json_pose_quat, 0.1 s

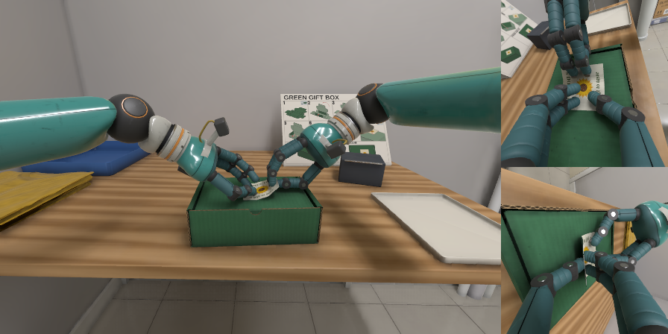R 617 -51 97, -5 77 -63, 1 63 77, 0, tips 0 -6 144, 12 4 146, -12 6 145. L 605 2 92, 29 -77 -58, -94 -9 -34, 10, tips 0 14 145, 12 -14 146, -12 -14 147. Base. Head 0 18. Camera 200 0 261, 95 0 -31, 0 -100 0
{"right": {"position": [0.617, -0.051, 0.097], "rotation": [0.025, 0.004, -0.904, -0.427], "gripper": 0.000, "thumb": [0.000, -0.006, 0.144], "index": [0.012, 0.004, 0.146], "middle": [-0.012, 0.006, 0.145]}, "left": {"position": [0.605, 0.002, 0.092], "rotation": [0.176, 0.605, -0.650, 0.425], "gripper": 0.010, "thumb": [0.000, 0.014, 0.145], "index": [0.012, -0.014, 0.146], "middle": [-0.012, -0.014, 0.147]}, "base": [0.000, 0.000, 0.000], "head": [-0.001, 0.315]}

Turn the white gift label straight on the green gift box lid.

{"right": {"position": [0.618, -0.051, 0.098], "rotation": [0.025, 0.004, -0.904, -0.428], "thumb": [0.000, 0.007, 0.138], "index": [0.012, -0.009, 0.140], "middle": [-0.012, -0.005, 0.140]}, "left": {"position": [0.605, 0.002, 0.084], "rotation": [0.176, 0.607, -0.651, 0.421], "gripper": 0.014, "thumb": [0.000, 0.017, 0.147], "middle": [-0.012, -0.016, 0.148]}}
